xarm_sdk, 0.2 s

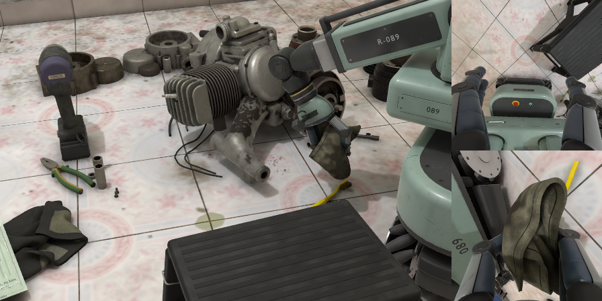R 53 -416 138, -1 61 -79, -6 -79 -61, 14, tips 0 -17 145, 12 11 143, -12 18 145. L 529 -7 525, 0 0 -100, 0 -100 0, 126, tips 0 75 145, 12 -74 147, -12 -74 147. Camera 1155 -11 895, -70 -46 -54, -53 85 -3
right.set_servo_cartesian([52.6, -415.9, 137.6, -142.7, 2.7, -2.4])
right.set_gripper_position(95)
right.move_thumb(0.0, -16.5, 145.1)
right.move_index(11.5, 11.4, 143.3)
right.move_middle(-11.5, 18.1, 144.6)
left.set_servo_cartesian([529.1, -6.8, 525.4, 180.0, -0.2, 0.0])
left.set_gripper_position(850)
left.move_thumb(0.0, 75.2, 145.4)
left.move_index(11.5, -74.1, 146.5)
left.move_middle(-11.5, -74.1, 146.5)

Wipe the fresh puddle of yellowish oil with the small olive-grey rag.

right.set_servo_cartesian([36.8, -397.8, 116.6, -143.0, 4.6, -1.5])
right.set_gripper_position(2)
right.move_thumb(0.0, 9.9, 131.1)
right.move_index(11.5, -4.7, 137.4)
right.move_middle(-11.5, 1.5, 138.8)
left.set_servo_cartesian([529.3, -7.0, 525.2, 180.0, -0.2, 0.0])
